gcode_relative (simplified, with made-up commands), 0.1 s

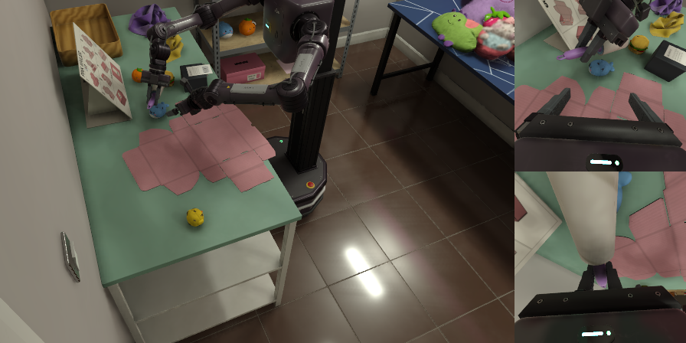R 665 -24 902, 39 45 -80, -87 46 -17, 20. L 569 63 914, 32 -69 -65, -91 -42 0, 110. Base. Camera 849 1379 2015, -29 -59 -75, -92 40 4

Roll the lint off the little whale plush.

T1 G91 G1 X4.0 Y6.2 Z-17.6 A1.0 B3.4 C-8.2 S0.3
T2 G91 G1 X-0.1 Y0.4 Z0.0
